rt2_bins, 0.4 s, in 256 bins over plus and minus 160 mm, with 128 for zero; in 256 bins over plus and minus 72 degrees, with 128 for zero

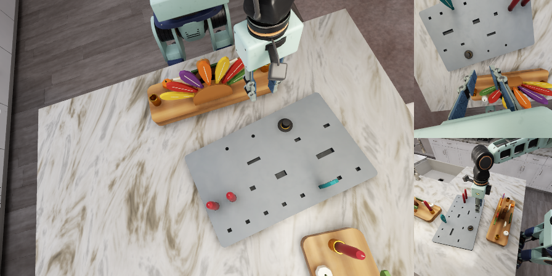R 549 166 222, 5 0 -100, 21 -98 1, 39. Camera 811 76 700, -33 -11 -94, 16 97 -17

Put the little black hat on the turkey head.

0 148 171 73 128 133 131 182
